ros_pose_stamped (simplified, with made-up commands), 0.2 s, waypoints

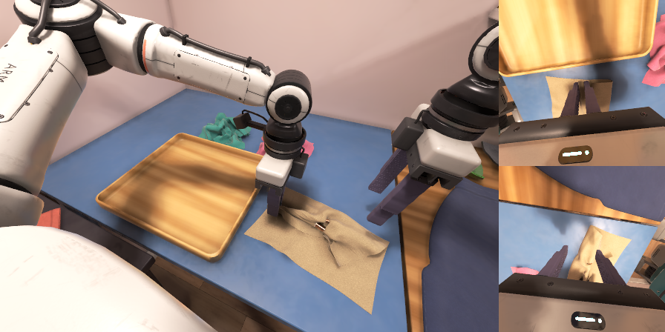R 472 -30 93, -1 12 -99, -99 -12 0, 69. L 415 147 15, 0 0 -100, 99 12 0, 13. Base. Head 32 42. Camera 141 44 398, 63 39 -67, 53 -85 0
right_pose: {position: {x: 0.4723, y: -0.0300, z: 0.0927}, orientation: {x: -0.748, y: 0.661, z: 0.046, w: 0.041}}
right_gripper: {position: 0.0692}
left_pose: {position: {x: 0.4147, y: 0.1472, z: 0.0152}, orientation: {x: 0.663, y: 0.749, z: 0.001, w: 0.002}}
left_gripper: {position: 0.0132}
base: {forward: 0.0000, left: 0.0000, turn_left: 0.000}
head: {pan: 0.558, tilt: 0.733}

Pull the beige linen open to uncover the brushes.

left_pose: {position: {x: 0.4179, y: 0.1472, z: 0.0220}, orientation: {x: 0.663, y: 0.749, z: 0.001, w: 0.001}}
left_gripper: {position: 0.0097}
head: {pan: 0.561, tilt: 0.733}
